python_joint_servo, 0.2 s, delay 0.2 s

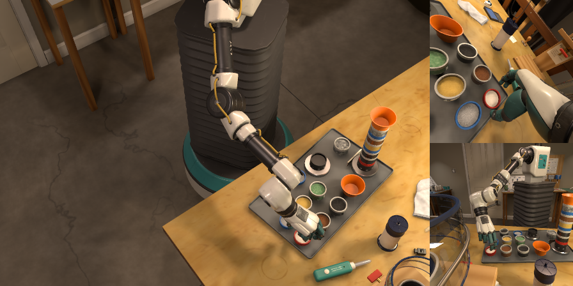R joints 24 49 53 65 -55 -36, 461 -625 808, 0 0 -100, 100 3 0, 67, tips 15 6 124, 24 88 125, 6 88 125, -10 41 66, -21 39 59. Torso joints 367. Base. Camera 524 -1347 2257, -25 52 -82, 92 39 -3
arm.servo_j([0.414, 0.858, 0.923, 1.137, -0.957, -0.632])
arm.gripper.move(0.067)
arm.move_thumb(0.015, 0.006, 0.124)
arm.move_index(0.024, 0.088, 0.125)
arm.move_middle(0.006, 0.088, 0.125)
arm.move_ring(-0.010, 0.041, 0.066)
arm.move_little(-0.021, 0.039, 0.059)
torso.move(0.367)
base.move(0.000, 0.000, 0.000)

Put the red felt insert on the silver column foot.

arm.servo_j([0.533, 0.790, 0.694, 1.132, -0.908, -0.807])
arm.move_thumb(0.015, 0.007, 0.124)
arm.move_little(-0.021, 0.039, 0.060)
base.move(0.000, 0.000, 0.001)
